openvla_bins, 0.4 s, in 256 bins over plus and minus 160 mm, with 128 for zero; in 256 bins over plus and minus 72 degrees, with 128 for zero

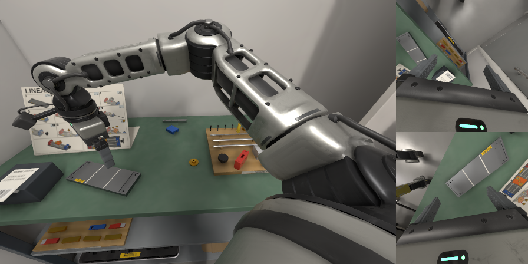R -285 57 382, -11 79 60, -78 -44 44, 110. L -450 108 94, 0 81 59, -73 40 -55, 110. Base. Head -43 36. Camera 444, 0 -81 -59

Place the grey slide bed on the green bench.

100 152 159 122 164 161 255 128 128 128 128 128 128 255 128 128 128 128 128
